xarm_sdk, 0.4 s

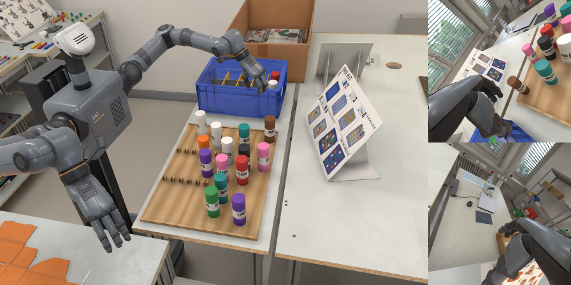R 482 -478 1229, -1 0 -100, 87 -49 -1, 96, tips 17 -13 122, 29 106 123, 6 107 125, -18 107 121. L 584 396 1107, 8 14 -99, -91 42 -1, 54, tips 17 -11 124, 27 -82 125, 6 -82 125, -13 -40 66. Camera 957 -864 1895, -33 70 -63, 93 36 -8
right.set_servo_cartesian([482.1, -478.3, 1228.5, -179.6, -0.1, 60.6])
right.set_gripper_position(850)
right.move_thumb(16.9, -12.7, 121.9)
right.move_index(29.1, 106.0, 123.5)
right.move_middle(5.6, 107.0, 124.6)
right.move_ring(-18.0, 106.8, 121.1)
left.set_servo_cartesian([584.3, 396.2, 1107.2, -179.3, 9.1, -115.0])
left.set_gripper_position(480)
left.move_thumb(17.2, -11.2, 123.5)
left.move_index(26.7, -81.9, 124.6)
left.move_middle(5.6, -82.0, 124.8)
left.move_ring(-13.1, -40.1, 66.3)

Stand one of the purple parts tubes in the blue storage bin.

right.set_servo_cartesian([481.9, -478.5, 1228.2, -179.6, -0.1, 60.6])
right.move_thumb(16.8, -12.7, 121.9)
left.set_servo_cartesian([607.9, 274.1, 1095.0, -179.6, 4.5, -108.9])
left.set_gripper_position(483)
left.move_thumb(17.2, -11.3, 123.5)
left.move_index(27.1, -82.5, 124.6)
left.move_middle(5.6, -82.1, 124.7)
left.move_ring(-13.3, -40.1, 66.4)
